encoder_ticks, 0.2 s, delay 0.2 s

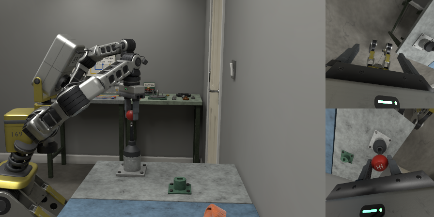R joints 131 47 -97 90 -61 113 -164, 407 -250 1028, 0 0 -100, -51 86 0, 43. L joints 151 15 -123 73 -32 100 -134, 402 89 1088, 0 0 -100, 0 -100 0, 110. Torso joints 224. Base. Camera 360 -1569 1294, 12 98 -18, 99 -12 1
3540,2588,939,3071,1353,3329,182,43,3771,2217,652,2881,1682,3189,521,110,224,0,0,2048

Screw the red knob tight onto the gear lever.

3527,2599,937,3096,1346,3311,191,33,3771,2217,652,2881,1682,3189,521,110,224,0,0,2048
